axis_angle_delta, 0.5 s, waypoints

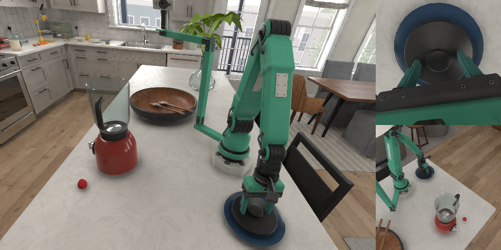R 187 210 50, 7 8 -99, 75 -67 0, 76. Camera 664 297 585, -65 -57 -50, -69 72 9

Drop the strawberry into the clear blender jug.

position: 3.8 -2.9 5.2; rotation: 0.18 -0.19 -0.96 10.2
